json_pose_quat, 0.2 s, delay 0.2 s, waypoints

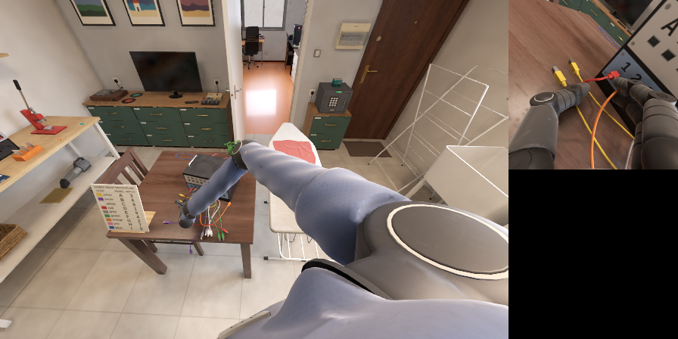R 960 -73 794, 89 -22 -40, -1 -89 46, 40, tips 0 -18 176, 15 43 177, -15 46 178. Base. Camera 127 -47 1731, 61 -39 -69, -54 -84 0
{"arm": {"position": [0.960, -0.073, 0.794], "rotation": [0.207, 0.829, 0.121, 0.505], "gripper": 0.040, "thumb": [0.000, -0.018, 0.176], "index": [0.015, 0.043, 0.177], "middle": [-0.015, 0.046, 0.178]}, "base": [0.000, 0.000, 0.000]}

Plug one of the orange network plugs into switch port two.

{"arm": {"position": [0.933, -0.073, 0.805], "rotation": [0.201, 0.832, 0.127, 0.501], "gripper": 0.043, "thumb": [0.000, -0.018, 0.177], "index": [0.015, 0.048, 0.179], "middle": [-0.015, 0.046, 0.179]}, "base": [0.000, 0.000, -0.001]}
